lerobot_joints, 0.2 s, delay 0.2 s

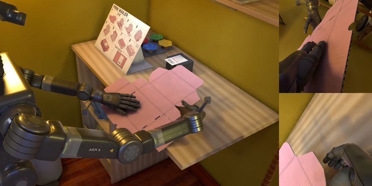R joints 58 6 -6 32 63 -51 48, 735 -109 976, 23 96 -15, 78 -27 -57, 60, tips 15 10 124, 21 84 126, 4 84 125, -12 85 122, -28 87 109. L joints 28 42 -52 94 42 -11 -23, 534 134 855, 64 -14 -76, -38 79 -47, 29, tips 55 -104 74, 28 -144 94, 4 -154 102, -18 -145 98, -40 -123 85. Torso joints 356. Base. Camera -66 -849 1797, 47 67 -58, 83 -55 4
{"right_j1.pos": 57.8, "right_j2.pos": 6.0, "right_j3.pos": -6.0, "right_j4.pos": 32.0, "right_j5.pos": 62.6, "right_j6.pos": -50.6, "right_j7.pos": 47.9, "right_grip.pos": 62, "right_thumb_x.pos": 15.2, "right_thumb_y.pos": 9.6, "right_thumb_z.pos": 124.4, "right_index_x.pos": 21.0, "right_index_y.pos": 84.4, "right_index_z.pos": 125.6, "right_middle_x.pos": 4.1, "right_middle_y.pos": 84.3, "right_middle_z.pos": 125.5, "right_ring_x.pos": -12.4, "right_ring_y.pos": 84.8, "right_ring_z.pos": 121.7, "right_little_x.pos": -27.7, "right_little_y.pos": 86.7, "right_little_z.pos": 109.2, "left_j1.pos": 28.0, "left_j2.pos": 42.1, "left_j3.pos": -52.4, "left_j4.pos": 93.9, "left_j5.pos": 42.5, "left_j6.pos": -10.6, "left_j7.pos": -23.3, "left_grip.pos": 31, "left_thumb_x.pos": 55.1, "left_thumb_y.pos": -104.3, "left_thumb_z.pos": 74.1, "left_index_x.pos": 27.6, "left_index_y.pos": -144.1, "left_index_z.pos": 93.9, "left_middle_x.pos": 4.5, "left_middle_y.pos": -153.6, "left_middle_z.pos": 101.7, "left_ring_x.pos": -17.7, "left_ring_y.pos": -144.9, "left_ring_z.pos": 97.6, "left_little_x.pos": -40.1, "left_little_y.pos": -122.7, "left_little_z.pos": 84.6, "t1.pos": 355.9, "forward.pos": 0.0, "left.pos": 0.0, "turn_left.pos": 0.0}

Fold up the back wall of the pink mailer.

{"right_j1.pos": 64.1, "right_j2.pos": 1.7, "right_j3.pos": -4.9, "right_j4.pos": 19.2, "right_j5.pos": 64.3, "right_j6.pos": -46.6, "right_j7.pos": 41.6, "right_grip.pos": 62, "right_thumb_x.pos": 15.2, "right_thumb_y.pos": 8.7, "right_thumb_z.pos": 124.6, "right_index_x.pos": 21.0, "right_index_y.pos": 84.9, "right_index_z.pos": 125.5, "right_middle_x.pos": 4.1, "right_middle_y.pos": 84.1, "right_middle_z.pos": 125.4, "right_ring_x.pos": -12.4, "right_ring_y.pos": 84.6, "right_ring_z.pos": 121.7, "right_little_x.pos": -27.7, "right_little_y.pos": 86.8, "right_little_z.pos": 109.2, "left_j1.pos": 30.3, "left_j2.pos": 42.7, "left_j3.pos": -54.1, "left_j4.pos": 94.2, "left_j5.pos": 44.9, "left_j6.pos": -14.2, "left_j7.pos": -22.1, "left_grip.pos": 32, "left_thumb_x.pos": 59.2, "left_thumb_y.pos": -102.2, "left_thumb_z.pos": 75.4, "left_index_x.pos": 27.7, "left_index_y.pos": -143.3, "left_index_z.pos": 94.8, "left_middle_x.pos": 4.5, "left_middle_y.pos": -153.1, "left_middle_z.pos": 102.2, "left_ring_x.pos": -17.8, "left_ring_y.pos": -144.0, "left_ring_z.pos": 98.2, "left_little_x.pos": -40.2, "left_little_y.pos": -123.1, "left_little_z.pos": 84.2, "t1.pos": 355.9, "forward.pos": -0.1, "left.pos": 0.0, "turn_left.pos": 0.0}
